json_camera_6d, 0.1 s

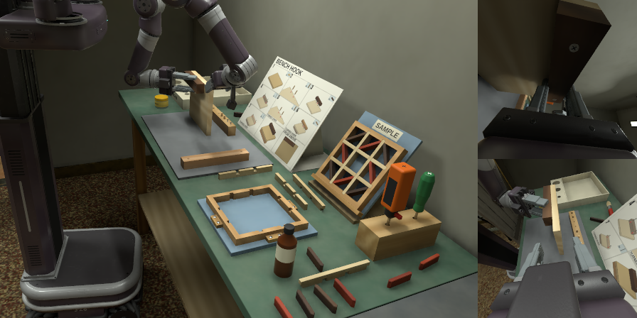R -70 -238 1397, -38 9 92, 91 -14 39, 60. L -167 -275 1536, 98 14 -11, 8 -89 -45, 35. Base. Camera 637, 6 -89 -45
{"right": {"position": [-0.070, -0.238, 1.397], "rotation": [-0.160, -0.987, 0.031, 0.912, -0.136, 0.386], "gripper": 0.060}, "left": {"position": [-0.167, -0.275, 1.536], "rotation": [0.164, -0.436, 0.885, 0.076, -0.889, -0.452], "gripper": 0.035}, "base": [0.000, 0.000, 0.000]}

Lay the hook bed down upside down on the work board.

{"right": {"position": [-0.073, -0.237, 1.405], "rotation": [-0.158, -0.987, 0.036, 0.912, -0.132, 0.388], "gripper": 0.060}, "left": {"position": [-0.167, -0.274, 1.537], "rotation": [0.164, -0.443, 0.881, 0.078, -0.885, -0.459], "gripper": 0.024}, "base": [0.000, 0.000, 0.000]}
